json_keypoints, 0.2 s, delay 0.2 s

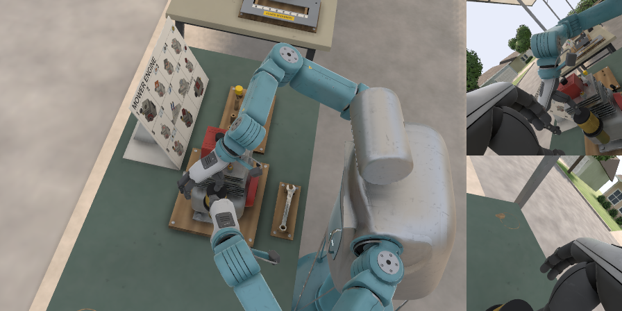R 542 65 1013, 1 0 -100, 89 45 1, 64, tips 16 8 125, 21 87 125, 4 86 125. L 479 212 1128, 12 -32 -94, -35 87 -34, 41, tips 15 -19 125, 21 -74 126, 4 -74 125. Base. Camera 459 779 2169, 1 -59 -81, -99 -14 9
{"right": {"points": [540.6, 64.6, 1132.8, 504.6, 45.9, 1012.4, 579.1, 83.8, 1013.3], "thumb": [16.4, 8.0, 124.6], "index": [21.4, 86.9, 125.3], "middle": [3.8, 86.4, 125.4]}, "left": {"points": [464.2, 249.8, 1240.5, 468.5, 237.9, 1117.4, 489.8, 185.1, 1138.1], "thumb": [15.2, -18.7, 124.6], "index": [21.4, -74.4, 125.7], "middle": [4.3, -74.2, 125.4]}, "base": [0.0, 0.0, 0.000]}

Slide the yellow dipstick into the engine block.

{"right": {"points": [539.1, 63.5, 1136.8, 503.3, 44.9, 1016.0, 578.9, 83.3, 1017.5], "thumb": [16.1, 6.7, 124.6], "index": [21.3, 87.0, 126.1], "middle": [3.8, 86.6, 125.5]}, "left": {"points": [464.2, 249.7, 1240.4, 468.5, 237.8, 1117.3, 489.8, 185.1, 1138.0], "thumb": [15.0, -18.4, 124.5], "index": [21.4, -75.1, 125.6], "middle": [4.3, -74.1, 125.4]}}
